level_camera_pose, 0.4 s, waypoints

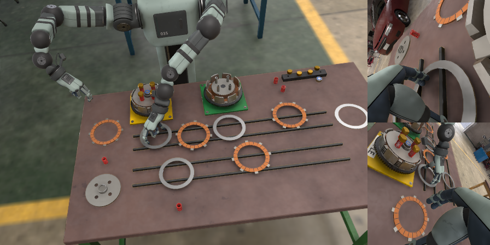R -502 893 892, 0 100 1, 91 1 -42, 74, tips 13 -4 104, 20 83 105, 5 83 105, -8 33 55. L -212 1036 782, 9 99 -9, 72 0 70, 80, tips 10 6 104, 18 -87 104, 3 -87 105, -8 -34 56. Base. Camera 1052, -7 78 63, 100 9 0
R375723473500600501591501458074t500500500i500500500m500500500r500500500 L447759446509599491572500570080t500500500i500500500m500500500r500500500 B500500500

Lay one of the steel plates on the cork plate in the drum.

Rr500500501 L447746446509599491572500570081t501520490i502491497m498488497r500500499
